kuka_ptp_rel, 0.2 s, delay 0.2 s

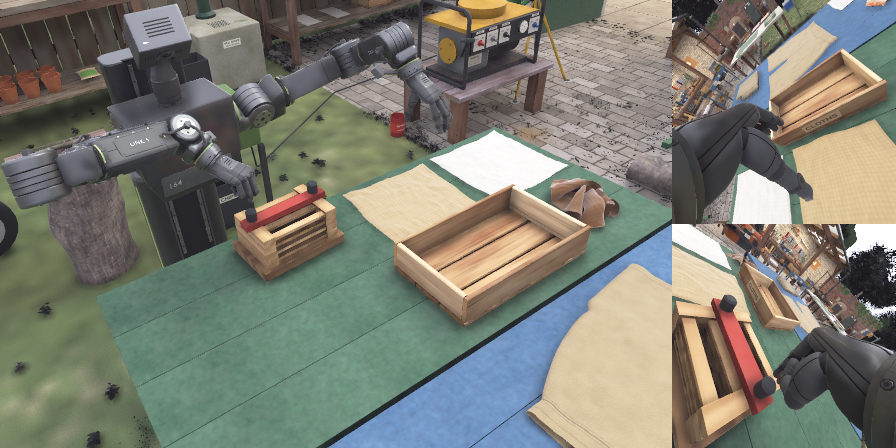R joints 117 33 -93 138 66 -68 81, 377 21 179, 16 11 -98, 80 57 20, 0, tips 18 37 68, 15 38 104, 5 37 62, -9 33 55, -19 33 50. L joints 156 79 -129 99 -93 81 -151, 477 455 251, 0 -1 -100, -98 -21 0, 81, tips 13 10 103, 18 -89 104, 3 -90 105, -11 -90 102, -24 -88 86. Torso joints 580. Base. Camera 1329 -386 858, -67 44 -60, 59 80 -6

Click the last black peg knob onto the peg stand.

R: PTP_REL {A1 1.99, A2 -7.94, A3 -1.23, A4 -5.26, A5 0.14, A6 0.64, A7 3.33}
L: PTP_REL {A1 0.04, A2 0.04, A3 0.01, A4 0.09, A5 -0.03, A6 0.05, A7 0.05}
